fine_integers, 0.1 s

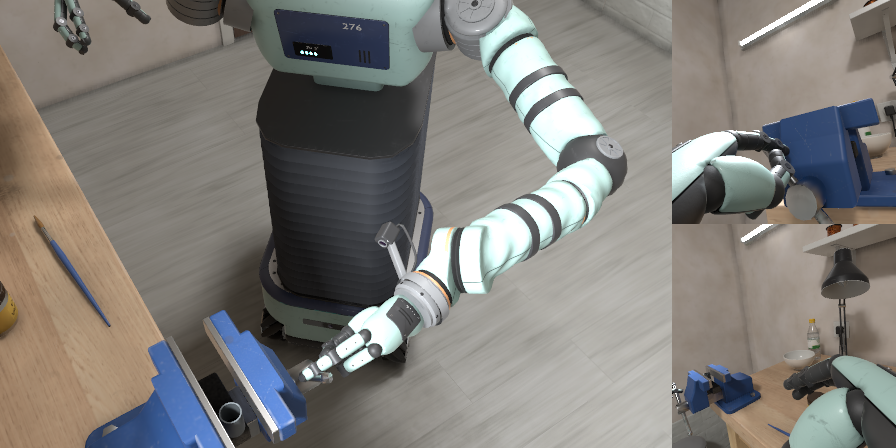R 446 -218 1101, 39 73 -56, 92 -35 19, 81, tips 13 -10 103, 18 89 104, 3 90 105. L 761 120 930, 44 -71 -55, -80 -3 -60, 0, tips 28 -66 79, 29 -91 102, 4 -33 54. Camera 1118 214 1575, -65 -14 -75, -21 98 -1
44623,-21779,110133,-19700,-15068,-11977,8060,1259,-1033,10330,1784,8896,10429,338,8961,10529,76129,12002,92965,16549,-21073,14311,0,2792,-6576,7921,2860,-9053,10221,428,-3329,5421

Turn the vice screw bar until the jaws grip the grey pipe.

44848,-21728,110029,-19705,-15078,-11942,8060,1258,-1031,10331,1784,8896,10429,337,8961,10529,78026,13844,88545,16715,-20919,14247,0,2821,-6565,7891,2432,-9264,10240,431,-3331,5412
